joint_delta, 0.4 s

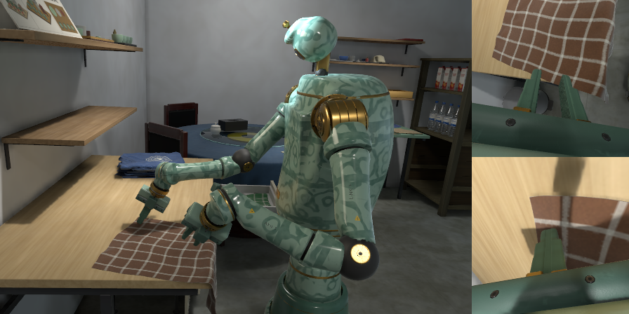R joints 40 1 -28 58 26 -75 -44, 622 -128 818, 48 1 -88, -88 1 -48, 0. L joints -2 39 -4 124 84 -81 -52, 405 223 939, 43 -55 -72, -86 -1 -51, 26. Torso joints 388. Base. Camera 331 1086 1397, -4 -97 -26, -100 2 5

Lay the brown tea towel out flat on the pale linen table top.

R500500500499500501499501 L703460353412427350677492 B500500500
